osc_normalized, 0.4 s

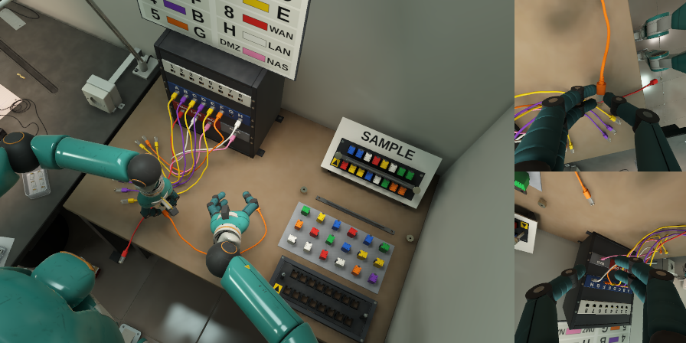R 505 -190 181, 75 31 -59, -53 82 -24, 42, tips 0 -30 146, 12 29 147, -12 29 146. L 416 -17 102, -1 1 -100, -94 35 1, 7, tips 0 12 146, 12 -12 147, -12 -12 147. Base. Camera 161 -394 1171, 40 17 -90, 46 -89 3

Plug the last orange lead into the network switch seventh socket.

[-0.026, 0.456, -0.080, -0.163, -0.508, 0.449, 0.35, 0.000, 0.000, 0.000, 0.000, 0.000, 0.000, 0.000, 0.000, 0.000, 0.378, 0.291, 0.308, -0.005, 0.002, -0.421, 1.00, 0.000, 0.000, 0.000, 0.000, 0.000, 0.000, 0.000, 0.000, 0.000, 0.000, 0.000, 0.000]
